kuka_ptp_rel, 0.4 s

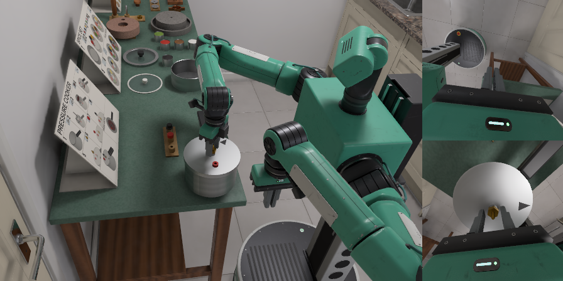R joints 96 34 -83 122 -80 96 -54, 441 -88 1008, -1 0 -100, -61 -79 1, 36. L joints 142 60 -106 131 -52 96 -18, 354 251 1143, -1 0 -100, 100 4 -1, 5. Torso joints 575. Camera 622 800 1874, -14 -72 -68, -99 14 6

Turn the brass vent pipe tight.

R: PTP_REL {A1 -2.44, A2 -0.43, A3 2.70, A4 -0.04, A5 -1.04, A6 2.32, A7 -47.62}
L: PTP_REL {A1 0.02, A2 -0.01, A3 0.02, A4 -0.06, A5 0.04, A6 0.05, A7 -0.03}
L: GRIP(7.3)
